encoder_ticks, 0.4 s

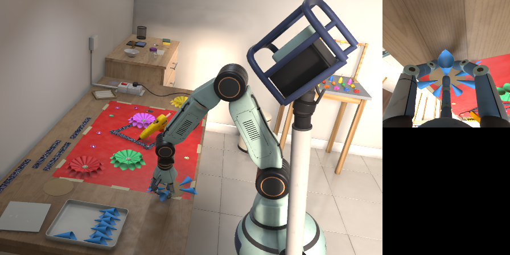R joints 7 16 125 -21 32 57, 345 -99 786, -6 -20 -98, 70 -71 11, 32, tips 0 -23 148, 18 12 146, -23 13 147. Torso joints 158. Base. Camera 218 1137 1722, 4 -89 -45, -99 -11 13
2128,2232,3468,1811,2408,2697,32,0,-23,148,18,12,146,-23,13,147,158,0,0,2048

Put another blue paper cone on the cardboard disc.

2131,2242,3467,1809,2398,2699,29,0,-22,147,17,9,145,-24,14,147,158,0,0,2048
